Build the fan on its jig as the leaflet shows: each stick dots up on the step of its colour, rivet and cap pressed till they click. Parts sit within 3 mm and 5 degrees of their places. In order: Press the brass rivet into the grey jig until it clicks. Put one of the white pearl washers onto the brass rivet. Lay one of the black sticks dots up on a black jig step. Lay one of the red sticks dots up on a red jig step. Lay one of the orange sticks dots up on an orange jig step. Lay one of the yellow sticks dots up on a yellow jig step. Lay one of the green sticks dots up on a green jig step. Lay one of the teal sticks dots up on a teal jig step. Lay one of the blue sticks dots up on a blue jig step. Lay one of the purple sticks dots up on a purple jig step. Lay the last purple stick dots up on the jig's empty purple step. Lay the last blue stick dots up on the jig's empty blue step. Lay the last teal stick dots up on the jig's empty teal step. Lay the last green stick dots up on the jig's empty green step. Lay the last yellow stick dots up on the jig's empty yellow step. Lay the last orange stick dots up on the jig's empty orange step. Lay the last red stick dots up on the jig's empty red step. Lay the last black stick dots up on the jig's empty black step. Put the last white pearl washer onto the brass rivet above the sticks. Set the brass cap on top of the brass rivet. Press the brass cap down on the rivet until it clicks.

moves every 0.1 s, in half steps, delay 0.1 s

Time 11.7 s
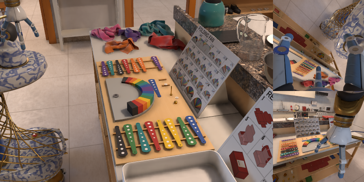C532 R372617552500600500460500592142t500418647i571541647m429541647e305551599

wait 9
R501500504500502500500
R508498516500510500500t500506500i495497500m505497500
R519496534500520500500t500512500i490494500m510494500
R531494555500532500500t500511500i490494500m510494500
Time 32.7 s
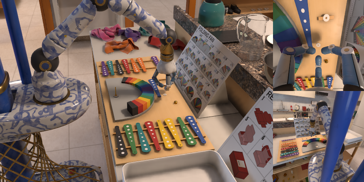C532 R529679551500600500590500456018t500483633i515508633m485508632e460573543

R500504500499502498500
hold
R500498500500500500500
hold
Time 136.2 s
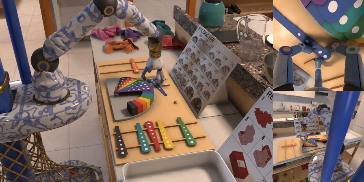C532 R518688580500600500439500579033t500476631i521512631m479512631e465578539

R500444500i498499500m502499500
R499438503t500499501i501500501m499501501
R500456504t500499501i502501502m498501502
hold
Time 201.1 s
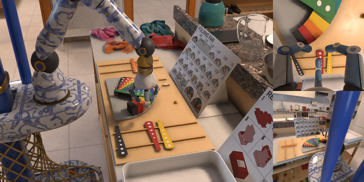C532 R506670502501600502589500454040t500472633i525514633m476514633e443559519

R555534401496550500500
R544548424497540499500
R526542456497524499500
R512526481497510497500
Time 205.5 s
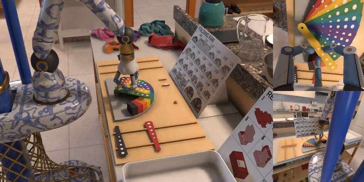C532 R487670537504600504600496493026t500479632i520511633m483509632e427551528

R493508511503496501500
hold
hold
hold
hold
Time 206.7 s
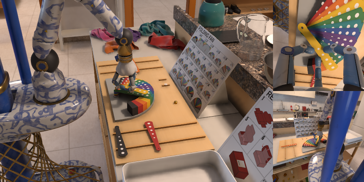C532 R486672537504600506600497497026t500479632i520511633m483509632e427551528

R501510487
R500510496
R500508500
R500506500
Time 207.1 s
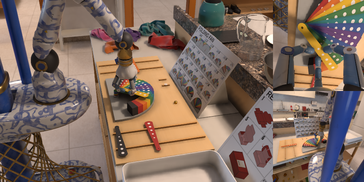C532 R486674534504600508600496497026t500479632i520511633m483509632e428551527

hold
hold
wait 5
R500506500
R500510500
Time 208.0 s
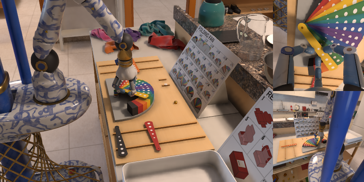C532 R486675534504600508600496497026t500479632i520511633m483509632e429551527

R500510500
R500506500
hold
R500500500
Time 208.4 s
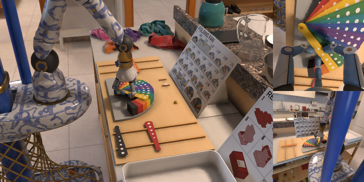C532 R486677534504600508600496496026t500479632i520511633m483509632e431552527

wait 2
R500502500t500501499i495497497m503499499
Rt500498500i499500498m499502500
Rt500494501i503502499m495504501
Rt500493501i504503499m493506501
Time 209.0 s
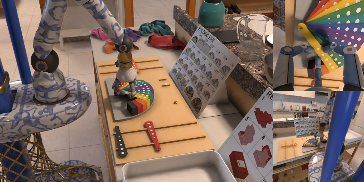C532 R486677534504600508600496496027t500478632i520511633m482509632e431552527

R499500498i505503500m493505501
R499498498m496503500
R498488501i501501500m499501500
R500476511500504500500
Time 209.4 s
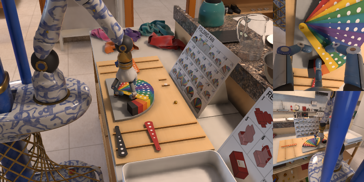C532 R486677534504600508600496496040t500472633i524514632m475514633e431552527

R501470544500512500500
R505470577499520503500
R505480607499528503500
R508494625499534503500
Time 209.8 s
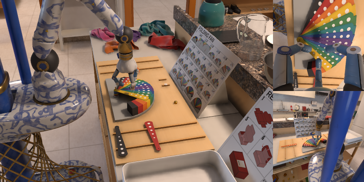C532 R486671546504600506599497485041t500472633i524514632m476514633e427551530

R507500634500536504500
R507500634500536504500
R508500636499536503500
R510500635499536503500
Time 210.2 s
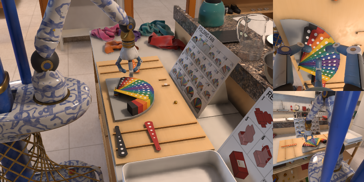C532 R487670575502600504591499459040t500472633i524514632m476514633e431553541

R510500635499536503500
R508502636501536502500
R506508632500534500500
R508516625500534500500
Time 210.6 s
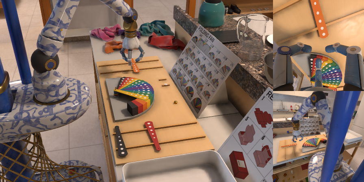C532 R489671605501600501577500436040t500472633i524514632m476514633e437561557

R506534609500530500500
R506548585500522500500
R504540550500512500500
R503524520502506499500
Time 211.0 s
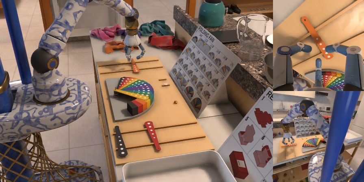C532 R489678627500600499563499422040t500472633i524514632m476514633e442573573

R503510503
R502504499
hold
hold
hold
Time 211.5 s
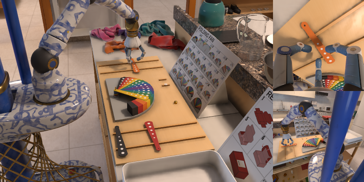C532 R489680628500600500561500421040t500472633i524514632m476514633e443576576

hold
hold
R498510501
R497522503500502500500
R497528503
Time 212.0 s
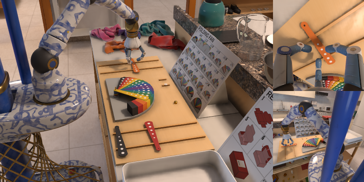C532 R489682628500600500561500421040t500472633i524514632m476514633e443576576

R499528503501502502500
R500520500
R500510500
R499504498
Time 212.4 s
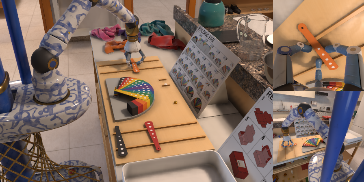C532 R489687628499600500560501420040t500472633i524514632m476514633e444579578

R500502500
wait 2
Rt500504500i498499500m502498500
Rt500506500i496498500m504497500
Ri496498500m504497500
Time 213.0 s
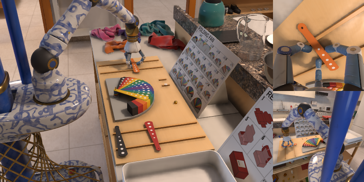C532 R489688628499600501560501420039t500473633i524514632m476514633e444579578

Rt500503500i496497500m505498500
Rt500503500i496497500m505498500
Ri501500500
Rt500499499i499499499m501500499
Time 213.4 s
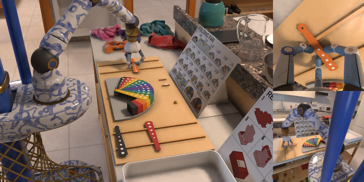C532 R489687629500600500560501420029t500478633i521512633m481511633e444579578

Rt500501498i494497497m505498497
R499498498
R500484496t500502499m505498498
R500468487500498500500
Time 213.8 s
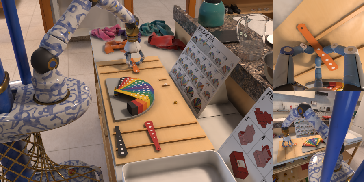C532 R489687628500600500560501420027t500478632i520511632m483509632e444579578

R498440467500492500500
R496420442499486498500
R495428417501480497500
R493450396502476499500
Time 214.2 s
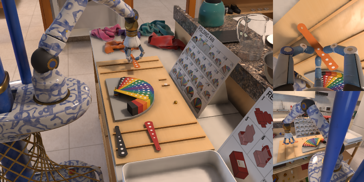C532 R489675621501600501565500424026t500479632i520511633m483509632e440570570

R491474378500472500500
R489490367500470500500
R490498365500468500500
R492500364499468498500
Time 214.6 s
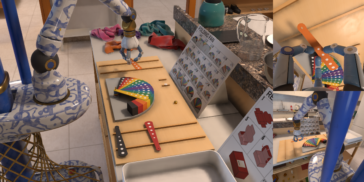C532 R487669596502600503579500438026t500479632i520511633m483509632e434558553

R490500365499468498500
R491500367499468498500
R490500365499470498500
R491500367499470498500
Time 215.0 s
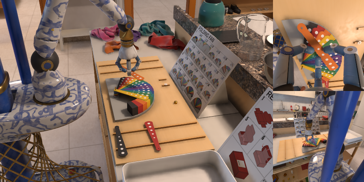C532 R486669566503600504591499459026t500479632i520511633m483509632e428552539

R492506381499472498500
R494512404497478499500
R497514439497486499500
R497512474498494501500
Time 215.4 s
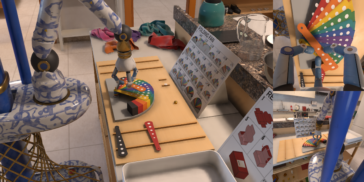C532 R485670541504600505598497478026t500479632i520511633m483509632e424550530

R499508492
R501502497
hold
hold
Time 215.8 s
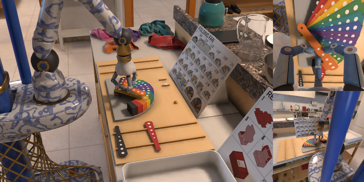C532 R485672537504600505598497481026t500479632i520511633m483509632e426550530

hold
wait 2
R498500488
R498502477498502501500
R497504475
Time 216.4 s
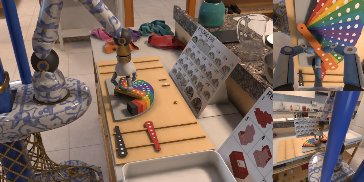C532 R484672535504600505598497481026t500479632i520511633m483509632e425550530

R499508479
R500510487
R500510496
R500508500
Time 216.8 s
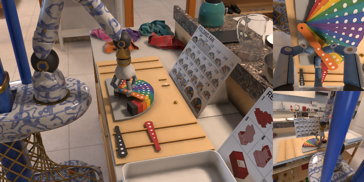C532 R484674532504600504598497480026t500479632i520511633m483509632e427551529

R500506500
hold
hold
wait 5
R500504500
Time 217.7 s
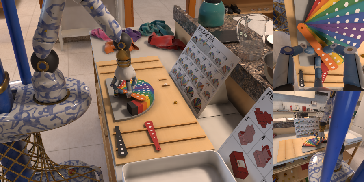C532 R484675532504600504598497480026t500479632i520511633m483509632e428551529

R500508500
R500508500
R498506501
hold
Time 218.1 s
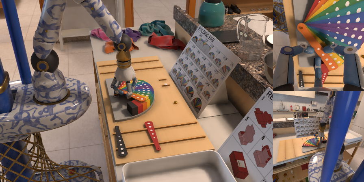C532 R484676532504600504598497480026t500479632i520511633m483509632e429551529

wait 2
R500500500m503499498
R500502500t500498500i499500499m499502500
R499502498t500494501i503502500m494504501
Rt500493501i504503500m493505501
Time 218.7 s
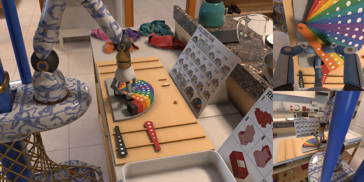C532 R484677532504600504598497480026t500479632i520511633m483509632e429552529

R499500498i505503500m494505501
R499498498i503502500m497502500
R499488496500498500500
R502478493500492500500
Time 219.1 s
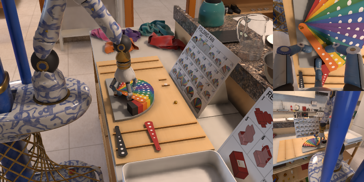C532 R484677531504600504598497480040t500472632i524514632m476514633e429552529

R511472479497476499500
R520472463497456499500
R526482450497440499500
R530494442496432500500
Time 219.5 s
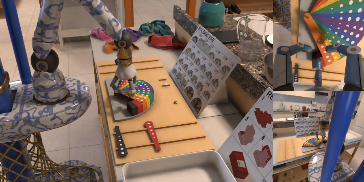C532 R486671527504600504600496499040t500472633i525514633m476514633e426551527

R530500438496426500500
R529500436497424499500
R530500438497426499500
R530500438496426500500
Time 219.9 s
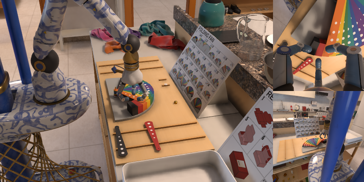C532 R493670513503600503586496551040t500472633i525514633m476514633e432553522

R531500439495424498500
R532500437497426497500
R530500438497426499500
R531500439497426499500
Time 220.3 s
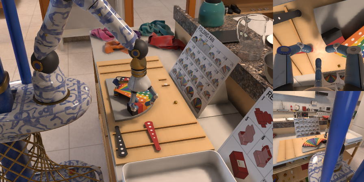C532 R500670499502600502544497590040t500472633i525514633m476514633e437556514

R530500438497426499500
R530502438497426499500
R530512438497424499500
R529524440497428499500
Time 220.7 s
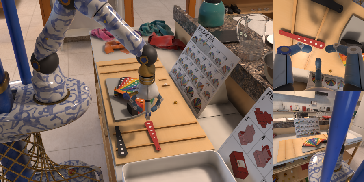C532 R507671486501600502489499599040t500472633i525514633m476514633e442561505

R527536447497436499500
R523542457497448499500
R512532474497468499500
R505518490499486498500
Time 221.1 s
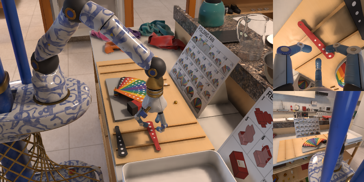C532 R513678474500600501444500583040t500472633i525514633m476514633e448569494

R501506497
R500502500
hold
hold
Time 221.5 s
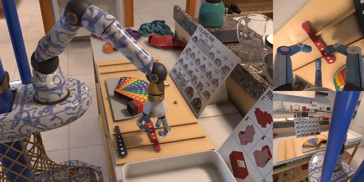C532 R513680472501600500438500579040t500472633i525514633m476514633e449571493

R500500500
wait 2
R500512500
R500524500499500503500
R502528499
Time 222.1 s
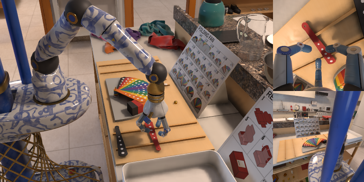C532 R513681472501600500439500579040t500472633i525514633m476514633e449571492

R502526499
R500520500
R500510500
R500504500
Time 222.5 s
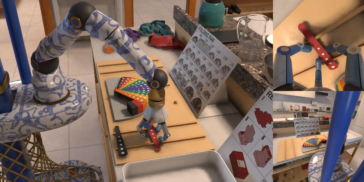C532 R513687472500600500439500579040t500472633i525514633m476514633e452574491

hold
hold
Rt500504500i498499500m502499500
Rt500507500i496497500m504498500
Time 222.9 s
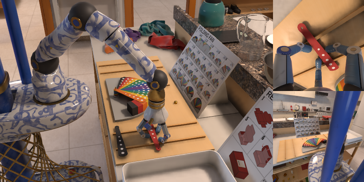C532 R513688472500600500439500579040t500472632i525514633m476514633e452574491

Rm504498500
Ri496497500m504498500
Rt500502500i496498500m504498500
Rt500502500i500501500m504498500
